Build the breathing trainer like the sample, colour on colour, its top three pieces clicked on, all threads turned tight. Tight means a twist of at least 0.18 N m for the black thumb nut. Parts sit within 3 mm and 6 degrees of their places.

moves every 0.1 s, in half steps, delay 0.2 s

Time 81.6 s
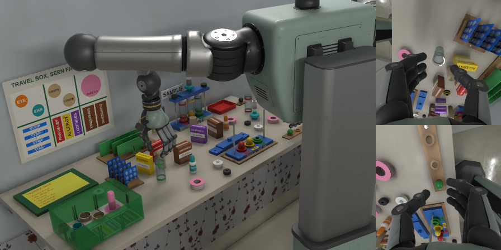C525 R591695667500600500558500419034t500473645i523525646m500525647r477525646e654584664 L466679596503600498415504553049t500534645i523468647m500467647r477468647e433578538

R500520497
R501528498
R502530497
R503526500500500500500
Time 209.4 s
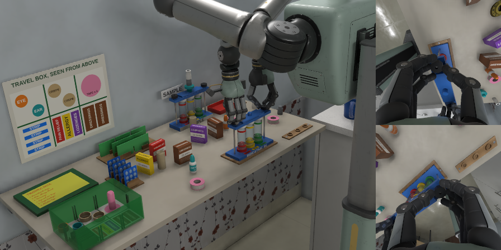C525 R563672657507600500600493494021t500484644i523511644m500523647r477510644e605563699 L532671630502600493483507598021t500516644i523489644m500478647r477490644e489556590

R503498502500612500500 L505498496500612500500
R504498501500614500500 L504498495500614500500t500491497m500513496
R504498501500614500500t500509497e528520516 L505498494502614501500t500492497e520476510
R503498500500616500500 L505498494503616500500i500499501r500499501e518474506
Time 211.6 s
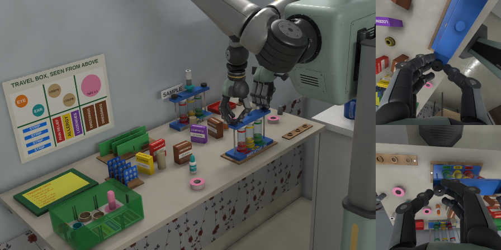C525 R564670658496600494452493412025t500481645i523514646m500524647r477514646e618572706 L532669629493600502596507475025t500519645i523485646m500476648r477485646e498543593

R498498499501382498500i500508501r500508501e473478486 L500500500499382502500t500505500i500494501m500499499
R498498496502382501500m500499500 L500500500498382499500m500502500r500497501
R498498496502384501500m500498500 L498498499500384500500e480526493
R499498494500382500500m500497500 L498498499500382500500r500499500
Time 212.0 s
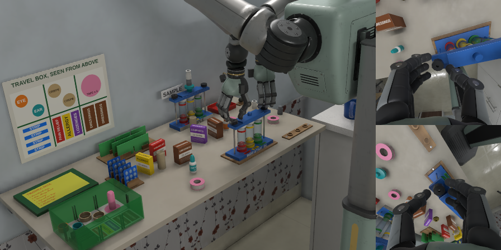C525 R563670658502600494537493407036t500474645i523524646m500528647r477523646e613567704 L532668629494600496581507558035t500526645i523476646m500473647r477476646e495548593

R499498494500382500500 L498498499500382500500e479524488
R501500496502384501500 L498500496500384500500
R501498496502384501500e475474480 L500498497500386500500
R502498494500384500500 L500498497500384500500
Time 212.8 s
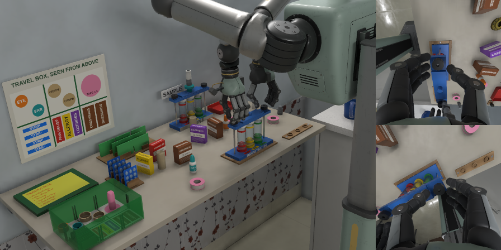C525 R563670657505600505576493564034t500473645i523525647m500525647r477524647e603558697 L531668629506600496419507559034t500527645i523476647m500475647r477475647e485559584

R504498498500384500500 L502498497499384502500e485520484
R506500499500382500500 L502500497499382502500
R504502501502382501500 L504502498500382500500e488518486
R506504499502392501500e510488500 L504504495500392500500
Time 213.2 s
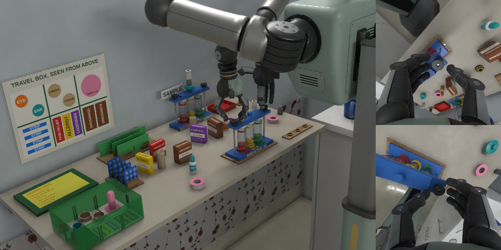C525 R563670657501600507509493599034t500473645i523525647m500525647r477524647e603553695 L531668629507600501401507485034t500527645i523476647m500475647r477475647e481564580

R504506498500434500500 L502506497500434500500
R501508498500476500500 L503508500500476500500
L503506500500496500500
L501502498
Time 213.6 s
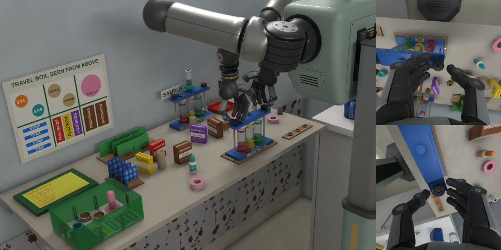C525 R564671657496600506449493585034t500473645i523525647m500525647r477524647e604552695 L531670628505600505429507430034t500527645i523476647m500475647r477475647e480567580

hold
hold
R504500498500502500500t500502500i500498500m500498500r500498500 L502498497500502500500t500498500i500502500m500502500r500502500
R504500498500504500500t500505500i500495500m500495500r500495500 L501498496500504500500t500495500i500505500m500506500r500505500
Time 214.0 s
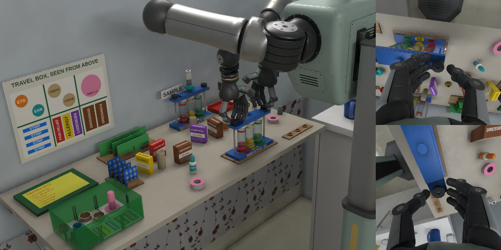C525 R563672657496600506448493585034t500473645i523525647m500525647r477524647e604552695 L531670628505600505429507430034t500527645i523476647m500475647r477475647e480567580

R504500498500506500500i500495500r500495500 L500500497500506500500
R502498497t500505500i500495500m500495500r500495500 L501500498t500495500i500505500m500501500r500505500
R502498497500506500500t500503500i500499500m500499500r500499500 L501500498500506500500t500495500i500504500r500505500
R501498498500516500500t500503498i500499499m500498499r500499499 L501498498500516500500t500497499i500501500m500503499r500501500
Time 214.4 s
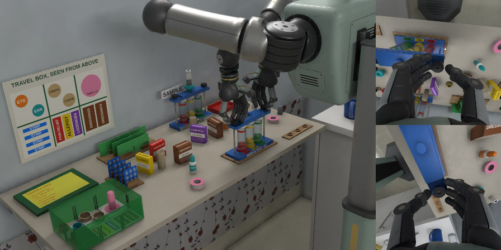C525 R564672657496600506451493587026t500478645i523520647m500521647r477520647e604553695 L531670628505600505427507432027t500522645i523480647m500478647r477480647e480567579

R500500497500554500500t500508497i500497498m500496498r500497498 L500498500500554500500t500493497i500503499m500507498r500503499
R500500497500594500500t500513495i500494498m500493498r500494498 L502498501500594500500t500488495i500505498m500510497r500505498e507488510
R498498499500612500500i500494498r500494498 L502500501500612500500t500488495m500510497
R497498500500614500500i500495499m500491498r500495499e493514502 L500500503502614501500t500488496i500505498m500511497r500505498e514480518
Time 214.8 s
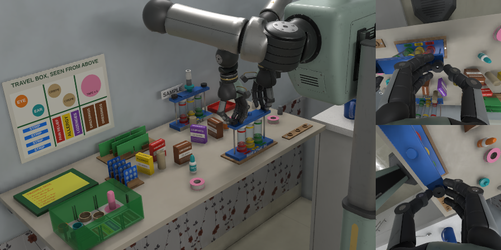C525 R564672656499600507489493599022t500481644i523517645m500521646r477517645e603555695 L531670628506600502406507465022t500518644i523484646m500479647r477484646e481566580

R497498500500616500500t500511496i500496499m500488497r500496499 L502498504502616501500m500512497
R499496502499616502500 L505498504500616500500
R500498503499616502500 L506498502500616500500i500502500m500514497r500502500e523476529
R500498503500614500500m500487496 L506498502500616500500m500514496
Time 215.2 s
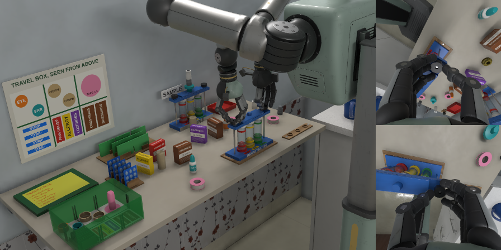C525 R563672657505600505569493572022t500483644i523511644m500522647r477511644e602559697 L531670629506600497413507550021t500517643i523488644m500478647r477488644e484561584

R500498503500616500500t500511496i500499500r500499500e512516511 L507498500502616501500
R502498504500614500500 L506498499502614501500
R503496502500616500500m500486496 L506498499500616500500e528472526
R505498504500614500500 L507498498500614500500t500491497
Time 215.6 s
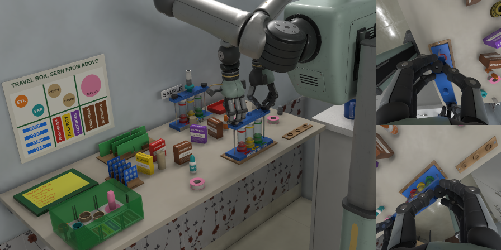C525 R562672657507600500600493493021t500483644i523511644m500522647r477510644e605563700 L531670630501600493483507598021t500517644i523490644m500478647r477490644e489556590

R505498504500616500500 L505498496502614501500m500513496
R504496501500614500500 L505498496502614501500t500492497r500499500e522476514
R504498501500616500500 L504498495500616500500i500499501m500512497
R506498499500614500500t500509497e527516514 L505498494500614500500t500492498r500499501
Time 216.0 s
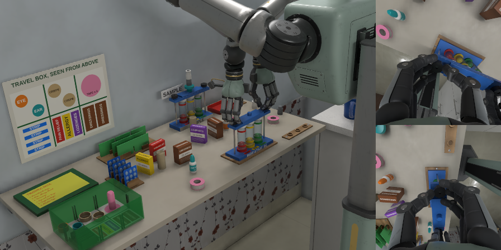C525 R563672658504600494550493413021t500483644i523510644m500522647r477510644e611569704 L532670629494600495572507569021t500517644i523490644m500478647r477489644e495550594

R506496499500616500500m500486496 L505498494501616498500t500493498
R506498499500614500500t500508497 L502498494501614498500e511478495
R505498496500614500500t500508497i500500501r500500501 L500498493500614500500t500495498i500499500m500511497r500499500e491498489
R505496496500606500500t500507498i500501501m500489497r500501501 L500498493500606500500t500497499i500498501m500509498r500498501
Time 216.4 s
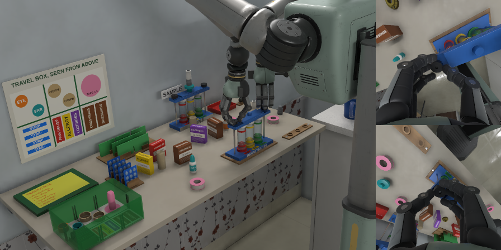C525 R564672658498600493475493403021t500483644i523510644m500523647r477510644e617573706 L533670629493600500600507499021t500517644i523489645m500478647r477488645e499545595

R502498497500566500500t500506498 L500500497500564500500t500498500i500497501r500497501
Rt500505498 L501500498500524500500t500499500m500508498
Rt500504499i500502501m500490498r500502501
R501498498500500500500t500502499i500503501m500491498r500503501 Lt500499499i500498500m500507498r500498500
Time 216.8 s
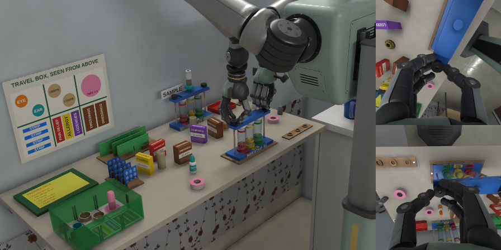C525 R564672658495600495431493428022t500483644i523511645m500523647r477511645e619575707 L532670628494600503586507450022t500519645i523486646m500479648r477486646e497545593

Rt500501500i500502501m500493499r500502501 Lt500499500i500499500m500505499r500499500
R501496498i500499500m500498500r500499500 L502498497m500502500
Rt500501500m500501500 L502496497t500500501i500501500m500499500r500501500
R503492500t500500499i500499499r500499499 L501494498t500501500i500500499r500500499
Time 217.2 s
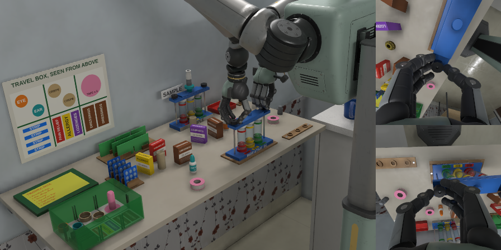C525 R564672658495600495431493428024t500482645i523512646m500523648r477512646e619575707 L532670628494600503586507450023t500519645i523485646m500478648r477485646e497545593

R501490498500492500500i500501499m500501499r500501499 L501492498502492501500i500499500m500499500r500499500
R498490499500450500500t500499499m500501499e497484498 L500490500502450501500t500502499i500498500r500498500
R497490498500406500500t500496500i500506500m500503499r500506500e487478491 L500492500500408500500t500503500i500496501m500497500r500496501
R495494496502388501500t500492501i500511502m500506500r500511502e481480489 L499496502498388499500t500507500i500492501m500495499r500492501
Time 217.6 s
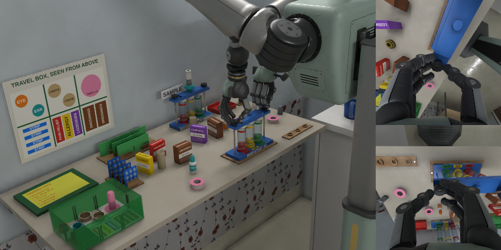C525 R564670658496600494452493412025t500481644i523513645m500524647r477512645e618573707 L532669629493600502596507474026t500520645i523484646m500477648r477484646e497545593

R495498496502384501500i500511502m500504500r500511502 L497498500500384500500i500492501m500496499r500492501
R497498498500382500500m500501500 L498498499500382500500m500499499
R500498497500384500500t500497500m500498499e473480486 L501500498500384500500i500496500m500501500
R501498496502384501500i500502500m500497500r500502500 L500500500500384500500r500498500
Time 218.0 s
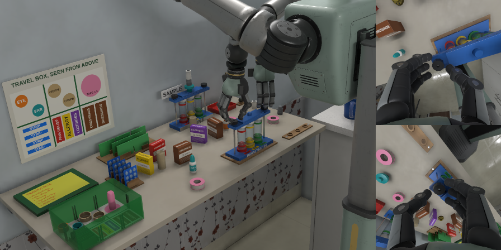C525 R563669658502600493527493404035t500475645i523523646m500528647r477523646e614569705 L532668629494600497587507549035t500526645i523477647m500473647r477477647e494549592

R499498494502384501500 L498500499500382500500m500501500e483522490
R499500494502382501500m500498500r500501500 L498498499500382500500
R499498494500382500500e473476480 L498498499500384500500
R502498494501384498500 L500498497500386500500
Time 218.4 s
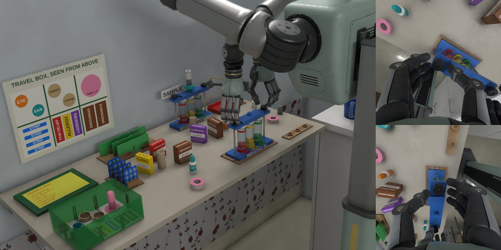C525 R563670658506600498595493471034t500474645i523525646m500525647r477525646e609564702 L532669629500600494506506600035t500527645i523475647m500474647r477475647e490554590

R502498494502384501500 L500500497498382499500
R504500495502384501500 L500500497498384499500e478522476
R502500497500382500500 L500498497499382502500
R504498498500384500500e492476487 L502498497499384502500
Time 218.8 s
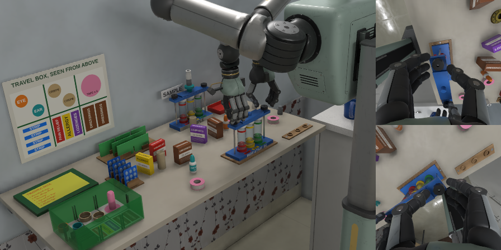C525 R563670657506600504583493556034t500474645i523525646m500525647r477525646e604559698 L531669629505600495426507567035t500527645i523475647m500474647r477475647e485560585

R505498496500384500500 L504500495500384500500
R504498498502382501500 L501498496500382500500
R504500498500382500500 L501498496500382500500e485516479
R504500501500384500500 L502500497500384500500
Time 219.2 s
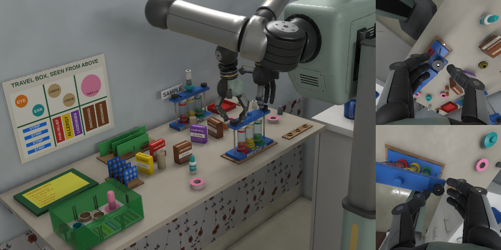C525 R563670657501600507520493598034t500474645i523525646m500525647r477525646e603555696 L531669628507600500400507496035t500527645i523475647m500474647r477475647e481566580

R506502499500390500500e510486500 L504504498500390500500
R506508499500432500500 L504508498500432500500
R503510500500478500500 L502508497500478500500
L501506498
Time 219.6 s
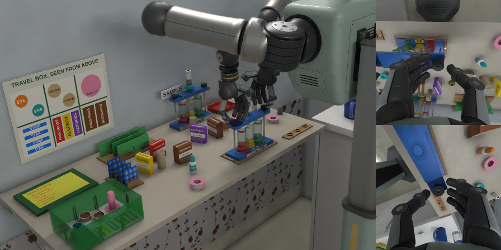C525 R564671657497600506449493585034t500474645i523525646m500525647r477525646e605552695 L531670628505600505429507430035t500527645i523475647m500474647r477475647e479569579

hold
hold
L504498498500500500500
Rt500501500i500499500m500498500r500499500 Lt500497500i500502500m500503500r500502500
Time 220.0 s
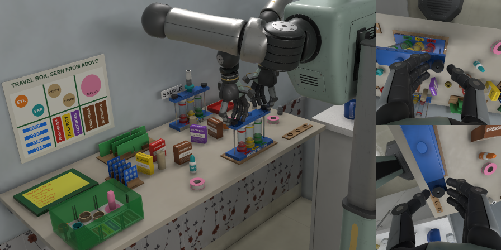C525 R563671657497600506448493585034t500474645i523525646m500525647r477525646e604553696 L531671628505600505429507430035t500527645i523475647m500474647r477475647e479570579

R502500497500502500500t500505500i500495500m500495500r500495500 L501498498500502500500t500494500i500505500m500506500r500505500
R502500497500504500500m500495500 L500498497500506500500r500505500
R502500497500506500500t500505500i500495500m500495500r500495500 Lt500494500i500505500m500506500r500505500
Rt500505500i500495500m500500499r500495500 L501498498500504500500t500495500i500505500m500501500r500505500
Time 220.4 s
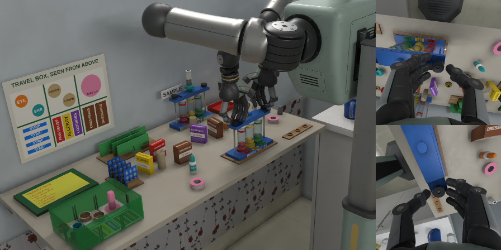C525 R564672657497600506450493586028t500477645i523522646m500522647r477521646e604553696 L531670628505600505428507431027t500523645i523478647m500478647r477479647e479569579

R502500497500506500500t500502500i500499500m500498500r500499500 L501498498500506500500t500497499i500501500m500503499r500501500
R502500497500516500500t500507498i500498499m500495499r500498499 L501498498500516500500t500494497i500502499m500505498r500502499
R500498497500554500500t500511495i500496498m500491498r500496498 L500500500500554500500t500490495i500503498m500508497r500504498e505492506
R498498499500594500500t500513495i500495498m500490497r500495498 L500500503502594501500t500489495i500504498m500509497
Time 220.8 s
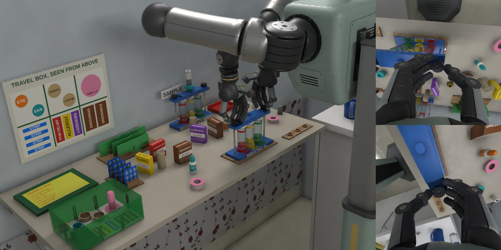C525 R564672657497600506456493590025t500480645i523518646m500522647r477518646e604554696 L531670628505600504424507436024t500520645i523482646m500478647r477482647e479569578

R498498499500610500500t500512496i500494499m500489497r500494499 L500498503502610501500t500489496m500510497r500504499
R498498499500614500500r500496499 L503498502500614500500t500489496i500503499m500511497e513478519
R497498500500616500500m500487496 L503496502500616500500t500489496m500513496r500503499
R499498502500614500500t500511496i500498499m500486496r500498499e501516506 L503496502502614501500i500503500
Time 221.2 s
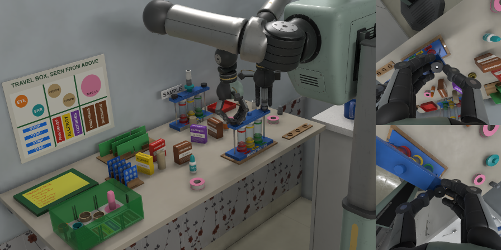C525 R563672656503600506532493594021t500483644i523512645m500522647r477512645e602557696 L531671629507600500401507509022t500517644i523485644m500478647r477486645e481566581

R499498502500616500500r500498500 L506498502502616501500t500489496
R500498503500614500500t500510496i500499500 L507498500500614500500e525474530
R500498503502614501500 L504496501500614500500m500514496r500501500
R503498502502614501500t500509497 L506498499502616501500
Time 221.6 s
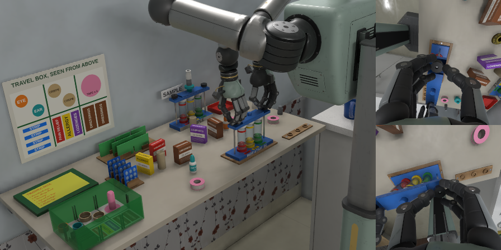C525 R562672657507600502593493536021t500484644i523511644m500522647r477510644e604562698 L531671629504600494443507582022t500517644i523488644m500478647r477488644e486561587

R503498502500616500500t500508498m500488497r500501501e523522519 L506498499502616501500
R503498502500614500500t500507498i500501500m500489497 L507496498502614501500
R503498502500614500500t500506498r500502500 L505496496502614501500e524472518
R504498501499614502500t500503499i500503501m500491498r500502501 L504498495500614500500
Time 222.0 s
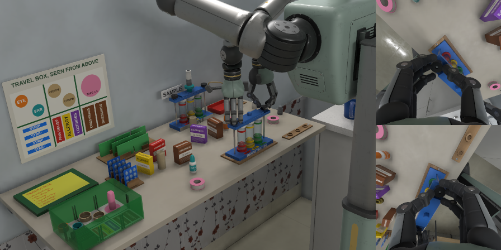C525 R563672658506600496582493443021t500483644i523511644m500522647r477511645e608567702 L532671630497600494536507593022t500517644i523488644m500478647r477489644e491555592

R504498501500616500500t500502499i500503501r500503501e528520516 L504496495500616500500
R504498501500616500500t500501499i500503501m500492498r500503501 L505496494500616500500
R504498498500614500500t500501500e523518512 L502498494501614498500e514476501
R505500496500616500500i500502501 L503498492501616498500
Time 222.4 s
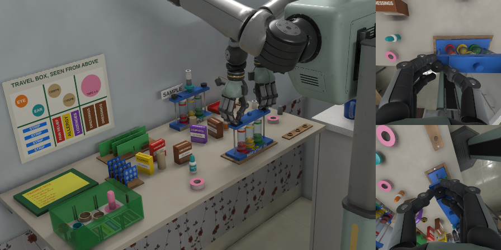C525 R563672658501600493519493402022t500482645i523513645m500522648r477513646e615571705 L532670629493600497591507542022t500517644i523488644m500478647r477489644e495550594

R504500498500616500500t500504499i500500501m500489497r500499500e514514505 L502496494502614501500
R504500498500606500500t500505498i500499500 L502498494500606500500
R504498498500566500500m500491498 L501498496500566500500
R501500498500524500500t500504499m500492498 L500498497500524500500t500491497
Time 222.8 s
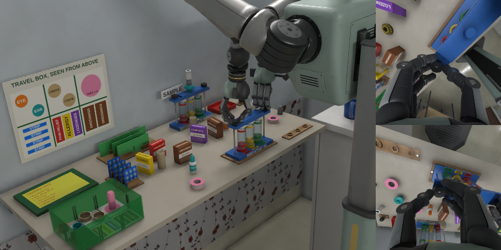C525 R564672658496600495439493421022t500482645i523514646m500521647r477514646e618575707 L533671628493600503591507459021t500516644i523488644m500477647r477489644e497546593

Rt500502500i500501500r500501500
Lt500492497i500499500
R501498498t500501499m500494498 Lt500494498m500511497
Rt500501500i500499500m500498500r500499500 L503496500t500498499i500500501m500504499
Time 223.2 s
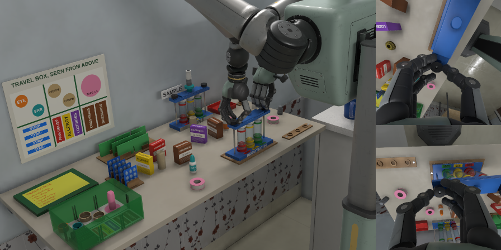C525 R564672658495600495431493428022t500482645i523515646m500522648r477514646e618575707 L532671628493600503586507450022t500517644i523488644m500477647r477489644e497545593

R501496498t500500499i500499500m500501500r500499500 L503494500t500501500i500501500m500499500
R503494500i500501500r500501500 L501492498i500499500r500499500
R501492498500492500500t500499500m500501500 L501490498501492498500t500501500m500499500r500498500
R500490497500450500500t500498500i500502500m500501500r500502500 L500490500500450500500i500498500
R498492496500406500500t500496500i500504500m500503499r500504500e491482496 L500492500500406500500t500504500i500494501m500497500r500494501e497508508
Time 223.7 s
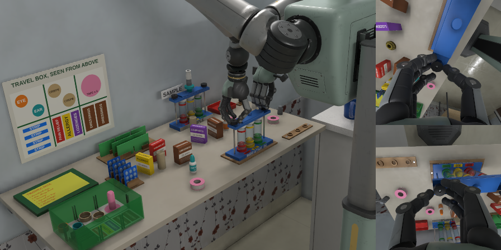C525 R564671658495600495433493426024t500482644i523515646m500523648r477514646e618574707 L532669629494600504587507452024t500518644i523487645m500476647r477488644e497545592

R498496496500388500500t500493500i500509500m500505499r500509500e485480494 L499494502500388500500t500507500i500490501m500495499r500490501e494512508
R497498498500384500500t500493500m500503499r500509500 L499498502500384500500t500507500i500490501m500497499r500490502
R497498498500384500500i500506501m500500499r500507501 L500500500500384500500i500493501m500500499r500492501
R498498496502384501500i500503501e475478487 L500498500500384500500t500503500i500496501m500502500r500495501e487522498
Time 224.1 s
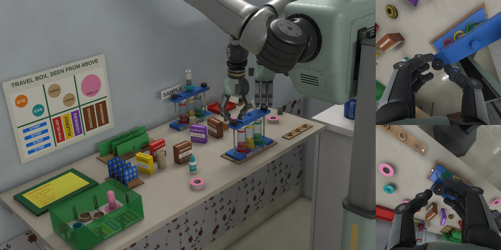C525 R563670658501600493515493401034t500475645i523523646m500527647r477522646e616571706 L532668629493600498592507538034t500524644i523478646m500472647r477479646e496547593

R499498494502382501500 L498498499500382500500
R499498494502382501500i500501500m500499500 L500500497500382500500
R501498496500384500500 L500500497498384499500m500501500e479528488
R501498496500382500500e474474481 L498498499500384500500
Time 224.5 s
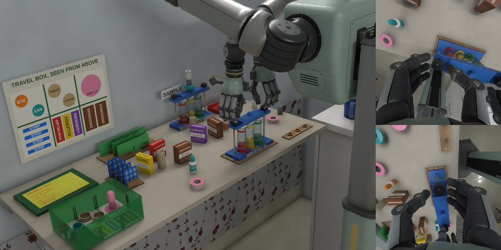C525 R563670658506600497586493450034t500473645i523525647m500526646r477524647e610567703 L532668629498600494528507596034t500526644i523476647m500474647r477475646e492553591

R501498496502382501500 L498498499500382500500
R502498494502382501500 L500500497500382500500
R502500494500382500500 L500500497500382500500e479524478
R502498497500384500500 L501498496500382500500
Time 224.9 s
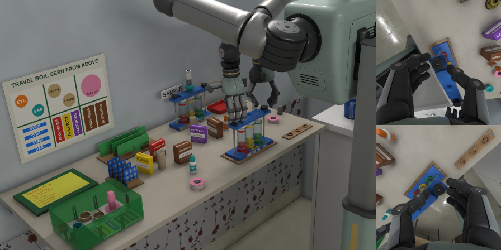C525 R563670657506600502593493536034t500473645i523525647m500525646r477524647e605561699 L531668629504600495443507582034t500526644i523476647m500475647r477475646e486559587

R505498496502382501500e492476487 L501498496500382500500
R505498496502382501500 L501498496498384499500
R504498498500382500500 L502498497498382499500e487522483
R504500498500384500500 L502500497500384500500
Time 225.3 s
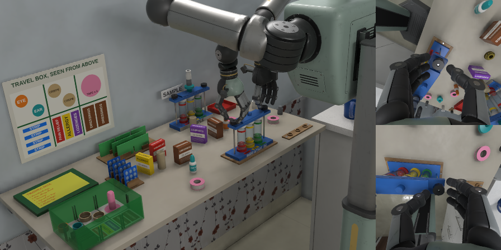C525 R563670657502600507531493595034t500473645i523525647m500525646r477524647e603556696 L531668629507600500401507507034t500526644i523476647m500475647r477475646e482564581

R506502499500384500500 L502502497500384500500e493520490
R504504501502390501500 L504504495500390500500
R503506500502434501500 L504506498500434500500
R503510500500478500500 L503508500500478500500
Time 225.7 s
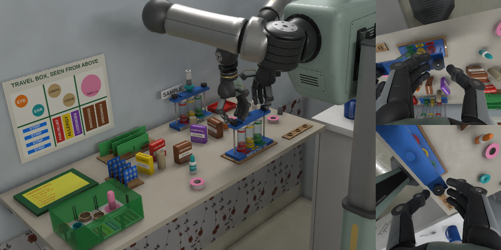C525 R563670657497600506457493590034t500473645i523525647m500525646r477524647e605554696 L531669628505600505423507437034t500526644i523476647m500475647r477475646e479568579

L501506498500496500500
hold
hold
hold
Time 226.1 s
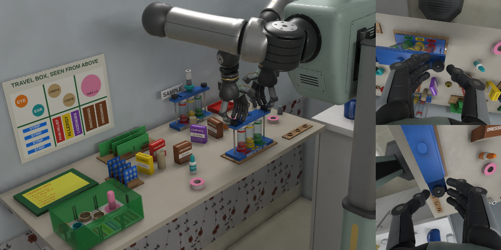C525 R563672657496600506448493585034t500473645i523525647m500525646r477524647e605555697 L531670629505600505430507429034t500526644i523476647m500475647r477475646e479569579

R502498497500502500500t500501500i500498500m500499500r500498500e496494495 L501498498500502500500t500499500i500502500m500502500r500501500
R504498495500504500500t500504500i500495500m500495500r500495500e496496495 L500500497500504500500t500496500i500505500m500505500r500504500
R504498495500504500500r500495500 L500500497500506500500m500505500
R502500497500504500500t500504500i500495500m500495500r500495500 Lt500496500i500505500m500505500r500504500
R501500498500506500500t500504500i500495500m500501500r500496500 L501498498500506500500t500496501i500504500m500500499r500504501
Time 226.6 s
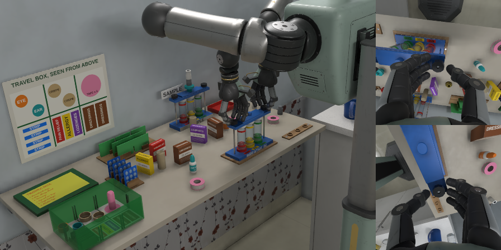C525 R564672657496600506450493587029t500476645i523521647m500523647r477521647e605554696 L531671628505600505427507432029t500524644i523479647m500477647r477478646e479569578

R501498498500516500500t500504501m500501500r500497500 L501498498500516500500t500496500m500500499r500504500
R500498497500554500500t500504501 L500498500500554500500t500501500i500501500m500502499r500499500e505488506
R498498496500594500500t500502499m500497499r500498499 L500498500502594501500t500494498i500503499m500507499r500502499
R498500499500610500500t500507497i500496499m500493499r500495499 L502500501502610501500t500489496i500506498m500509498r500505498
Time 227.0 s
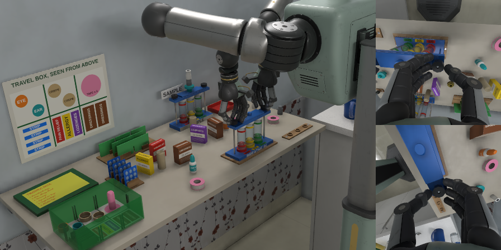C525 R564672656498600507469493595026t500479645i523517647m500523647r477517647e604555696 L531670628506600504415507448025t500520645i523483647m500478646r477481646e479568579

R498500499500616500500t500512495i500494498m500491498r500493498 L500500503500614500500t500486495i500508498m500510498r500508498e515478521
R499498502500618500500t500512495i500494498m500491498r500494498 L502500504500616500500i500506498
R499498502500616500500t500512495i500494498m500490497r500494498e501514506 L505500504502616501500i500504499m500512497
R500498503500614500500t500510496m500489497 L506500502502616501500t500489496m500513496r500502499
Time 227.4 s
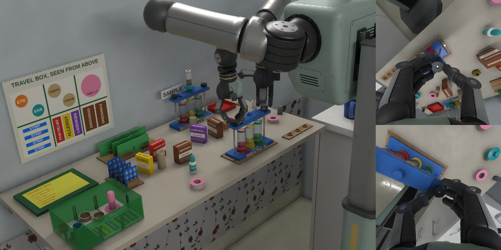C525 R563672656504600506552493585020t500483644i523512645m500521647r477511645e602559697 L531670629507600498405507530020t500517644i523489645m500478647r477487645e482563582

R500498503500616500500t500509497 L504500501500616503500m500513497
R500500503500614500500t500506499i500500501m500490498r500500501 L506500499499614502500t500490497r500501500e525476530
R502500501500616500500t500501500i500503501m500493498r500503501 L506500499500616500500t500491497
R503500502500614500500t500500501i500504502m500493499r500504502 L506500499502614501500t500491497r500500501e525474523
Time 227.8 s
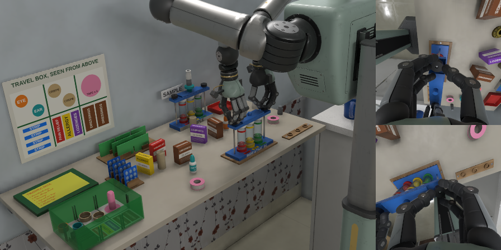C525 R562671657507600501599493515019t500485643i523509644m500522647r477508644e605563699 L531670630503600493462507592020t500517644i523491644m500479647r477489644e487559589

R502500501500616500500i500503501r500503501e527520520 L505500496502616501500t500493498i500499501m500511498r500499501
R503500500500614500500t500501500 L505500496500614500500t500495498i500498501m500510498r500498501
R503500500500614500500t500500499i500501500r500501500 L505500496501616498500t500496499i500498501m500509498r500497501
R502500501500614500500t500499500i500502500m500494498r500502500e528520516 L504500495501614498500t500498499i500497501m500508498r500497501e517478507
